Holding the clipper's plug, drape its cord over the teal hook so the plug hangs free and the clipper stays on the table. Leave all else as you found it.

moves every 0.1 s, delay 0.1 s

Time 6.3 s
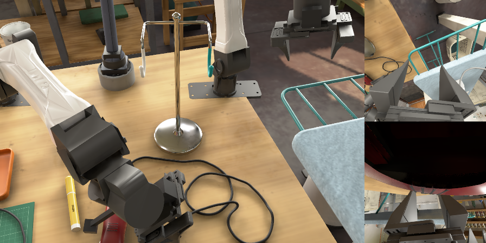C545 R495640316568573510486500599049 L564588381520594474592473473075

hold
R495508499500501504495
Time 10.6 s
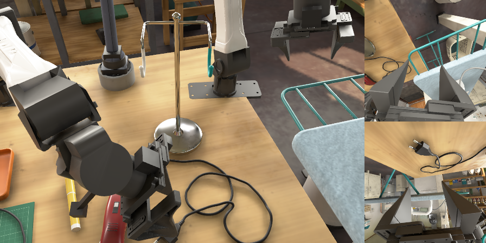C545 R494620315577564509488500599075 L563588381519594473593473473075

R499549500500506513500
R499537502499504511500
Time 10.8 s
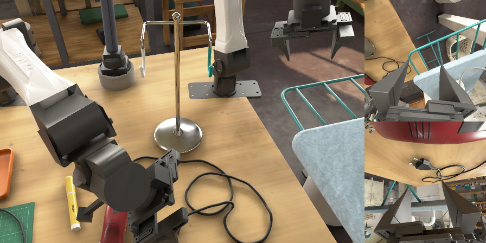C545 R495630315572569508491498600075 L563588381519594473593473473075

R497524507499502511500
R496513512498500511495
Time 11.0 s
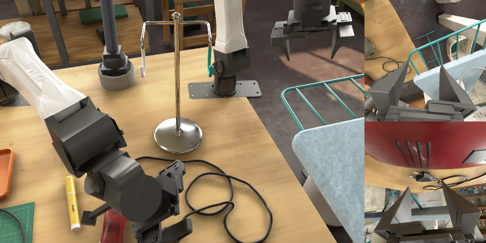C545 R494636316568573507493497600075 L563588381519594473593473473075

R490506520499495512500
R483503527499490514495
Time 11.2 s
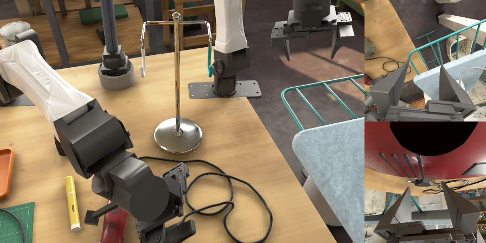C545 R495638317565576506493498600070 L563588381519594473593473473075

R479500530498485515500
R477497531497482515495
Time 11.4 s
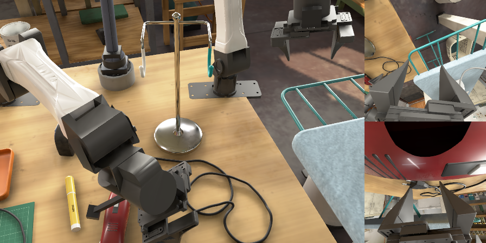C545 R494639320561579508490498600065 L563588381519594473593473473075

R477499529497482515500
R478500525497484514496
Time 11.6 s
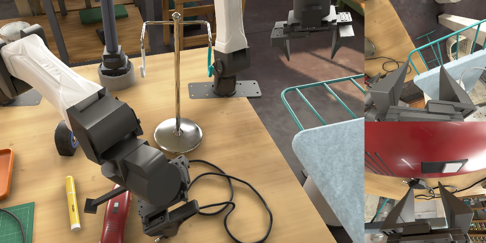C545 R492639324555583511483498599060 L563588381519594473593473473075

R482500518497488511500
hold
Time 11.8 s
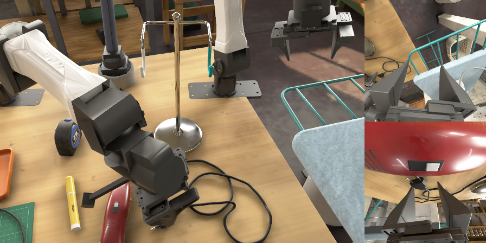C545 R490638328549586514475499597056 L563588381519594473593473473075

R491499505
hold
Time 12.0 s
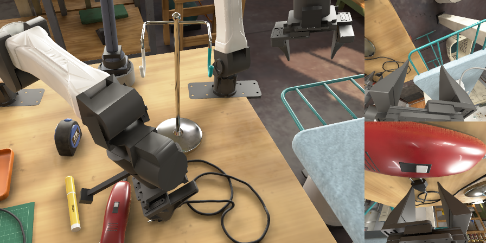C545 R488639331545588515471498596056 L563588381519594473593473473075

hold
hold
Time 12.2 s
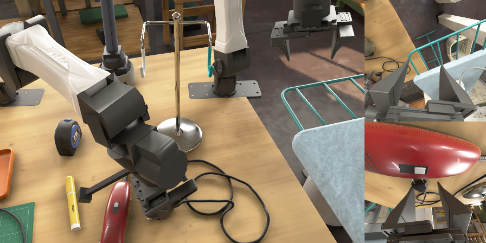C545 R488639331544589515470498595056 L563588381519594473593473473075

R495497496503501498500
R493498493506502496500
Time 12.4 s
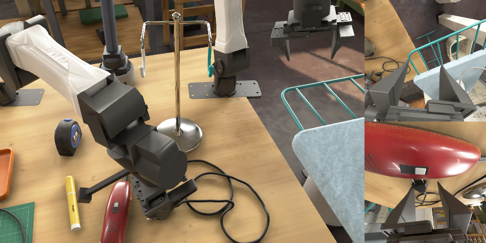C545 R487639331543589515470498595056 L563588381519594474593473473075

R493501494507502496500
R496506497
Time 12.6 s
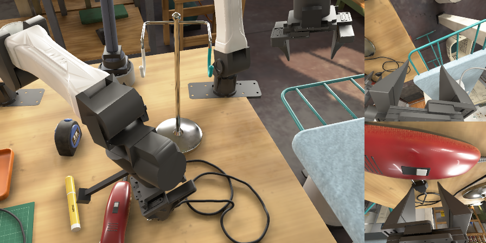C545 R486639330544588516471497596056 L563588381519594474593473473075

hold
hold
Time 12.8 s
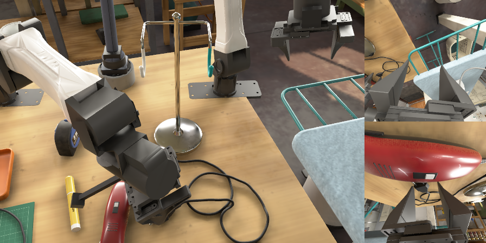C545 R486639328546587517472496596056 L563588381519594474593473473075

R501505503
R501503502502499499495
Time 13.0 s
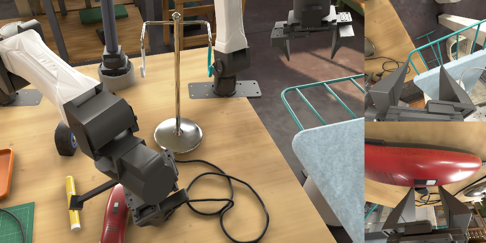C545 R485640328546587519472494596056 L563588381519594474593473473075

hold
R501503502501499499495
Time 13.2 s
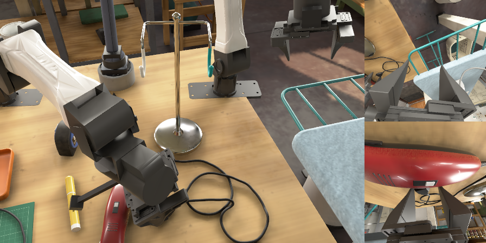C545 R485640328546587519472494596052 L563588381519594474593473473075

hold
R501503503501499500495
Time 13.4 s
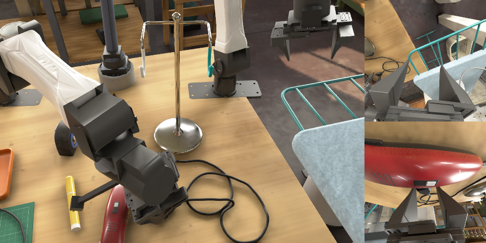C545 R485640328547586519472494596047 L563588381519594474593473473075

hold
R500502503502500500495
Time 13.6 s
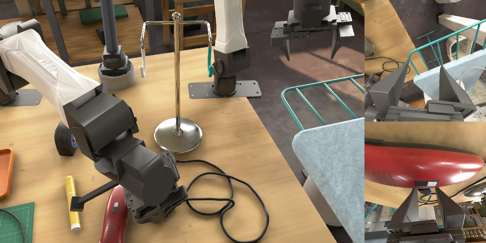C545 R485640328547586519472494596042 L563588381519594474593473473075

hold
R499502503502500500495
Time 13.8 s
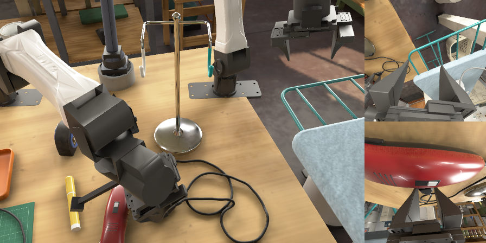C545 R486640328547586519472495596037 L563588381519594474593473473075

hold
R500503504502500501495
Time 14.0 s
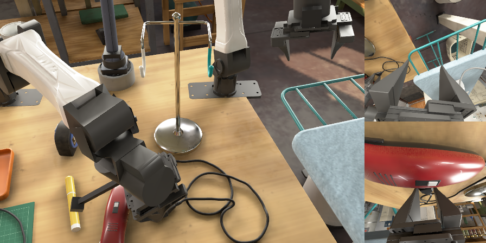C545 R486640328547586519472495596034 L563588381519594474593473473075

hold
hold
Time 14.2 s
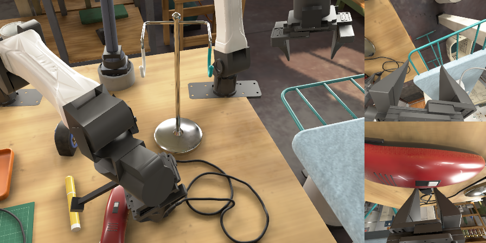C545 R486640328547586519472495596034 L563588381519594474593473473075

hold
R498502503
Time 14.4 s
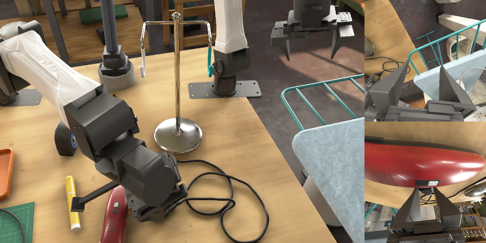C545 R486640328547586519472495596034 L563588381519594474593473473075

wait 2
R498503503502500501512
hold
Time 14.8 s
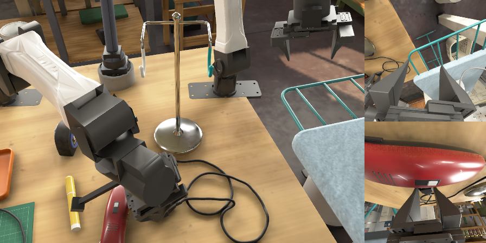C545 R486640328547586519472494596034 L563588381519594474593473473075

R499503503
hold
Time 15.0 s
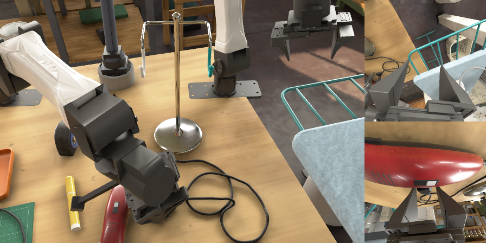C545 R486640328547586519472494596046 L563588381519594474593473473075

R500502502501500500500
R504500503501500498500
R507498504502500497500
R509501504
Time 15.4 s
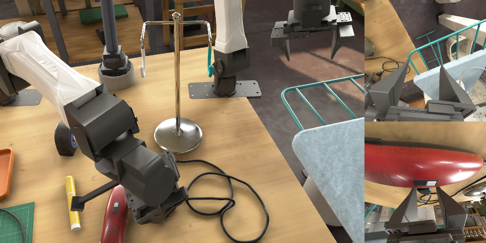C545 R486640329547586519472494596046 L563588381519594474593473473075

R509504504
R507506504502500498495
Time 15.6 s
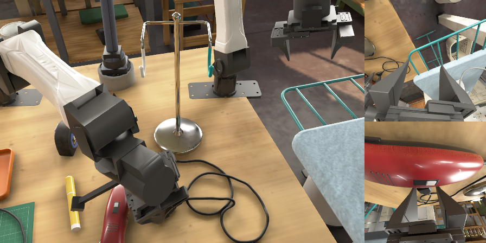C545 R486640329548586520472494596046 L563588381519594474593473473075

hold
R503504502501501499495
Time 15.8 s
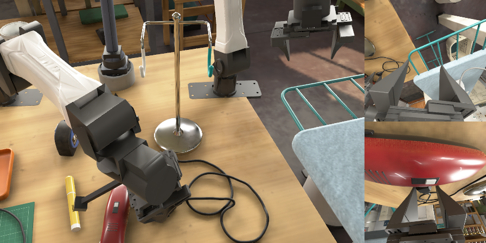C545 R487640329549585520471494596041 L563588381519594474593473473075

hold
R503504503502500500495
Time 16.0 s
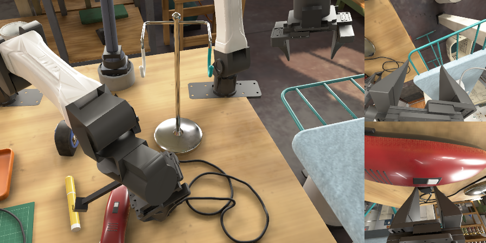C545 R487640329549585520472494596036 L563588381519594474593473473075

hold
hold
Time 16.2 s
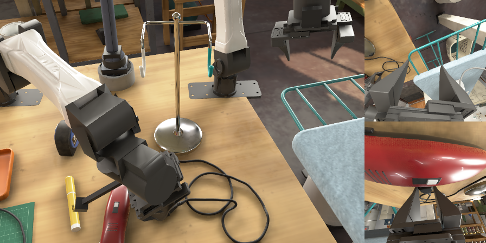C545 R488640329549585520472494596034 L563588381519594474593473473075

hold
R499504504502500501495
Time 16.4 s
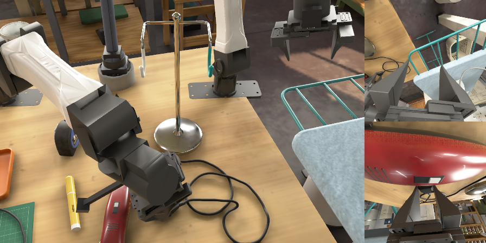C545 R488640329550585519472495596034 L563588381519594474593473473075

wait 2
R498496504502501500500
R497487504501501499500
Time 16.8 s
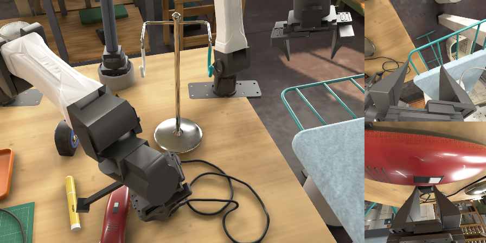C545 R488640329550585519472495596034 L563588381519594474593473473075

R494474504500502499500
R493459502499502497500
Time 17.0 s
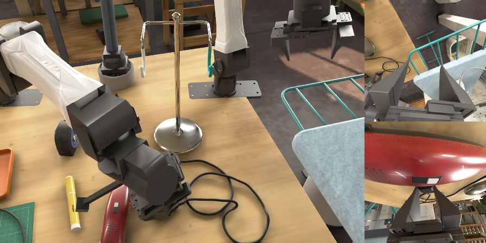C545 R488639329550585520472494596034 L563588381519594474593473473075

R494445499498501492500
R494439497499500486500
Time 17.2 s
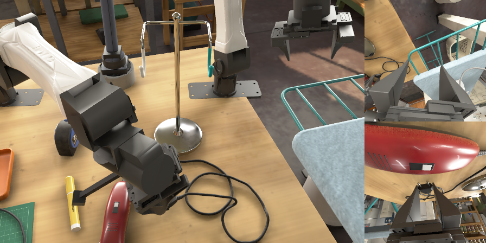C545 R487633329551584518472497596034 L563588381519594474593473473075

R497435495499497481500
R501436494498495477500
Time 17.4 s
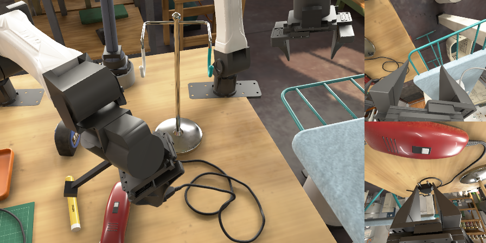C545 R485624328556581516473499596034 L563588381519594474593473473075

R508437491496492473500
R511438490494490472500
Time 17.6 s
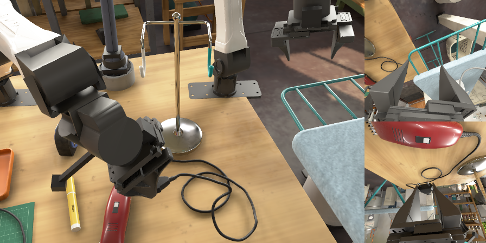C545 R484616327563576516473502596034 L563588381519594474593473473075

R513439489491489471500
R513440489489488471500
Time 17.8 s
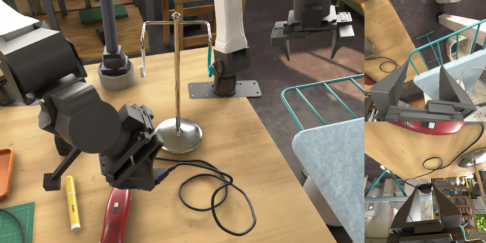C545 R484608325571569517471507595034 L563588381519594474593473473075

R513441490487488471500
R513441489486487472500
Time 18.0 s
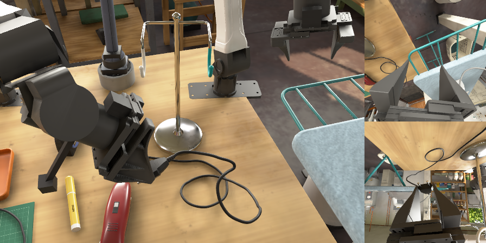C545 R485600324578561517468515594034 L563588381519594474593473473075

R514442491484487472500
R514441493483486473500
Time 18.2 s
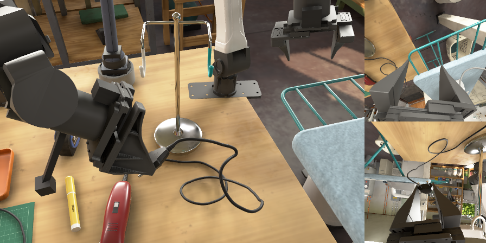C545 R486593322583552517466523591034 L563588381519594474593473473075

R513441499483485473500
R513443506484484474500
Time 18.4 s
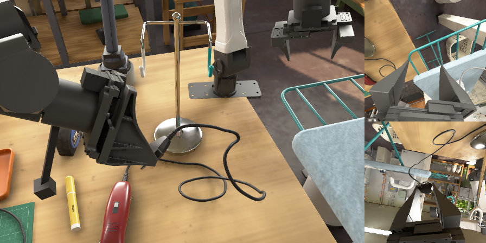C545 R487586321588544518465533588034 L563588381519594474593473473075

R513450518487482475500
R512460529491479477500
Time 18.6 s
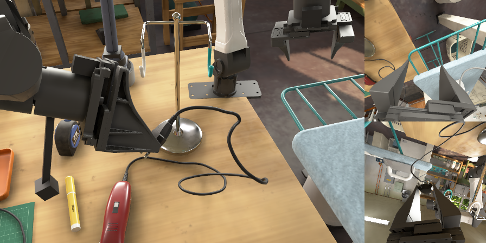C545 R488580321591536521464542583034 L563588381519594474593473473075

R511473537496478480500
R509484539500479483500
